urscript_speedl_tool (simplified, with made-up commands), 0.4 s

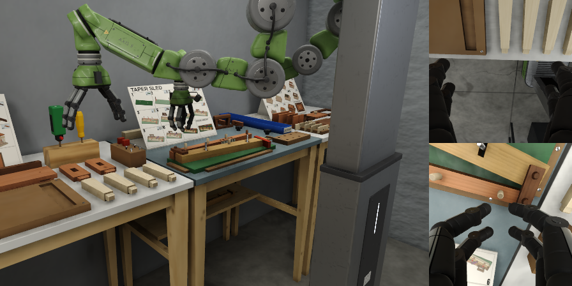R -128 302 1294, 0 100 0, -50 0 -86, 22, tips 19 -19 146, 18 18 146, -18 19 146, -18 -18 147. L -327 193 899, 0 100 0, 73 0 69, 126, tips 18 74 147, 18 -74 147, -18 -74 147, -18 74 147. Base. Camera 436, 0 27 96, 100 -1 0

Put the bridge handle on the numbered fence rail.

right: speedl(in_tool([0.002, 0.003, -0.001, 0.00, 0.00, 0.00]), a=5)
right: rq_move(210)
right: set_thumb([0.000, 0.000, 0.000])
right: set_index([0.000, 0.000, 0.000])
right: set_middle([0.000, 0.000, 0.000])
right: set_ring([0.000, 0.000, 0.000])
left: speedl(in_tool([-0.003, -0.003, 0.000, 0.00, 0.00, 0.00]), a=5)
left: rq_move(0)
left: set_thumb([0.000, 0.000, 0.000])
left: set_index([0.000, 0.000, 0.000])
left: set_middle([0.000, 0.000, 0.000])
left: set_ring([0.000, 0.000, 0.000])
set_base([0.015, -0.013, 0.000])
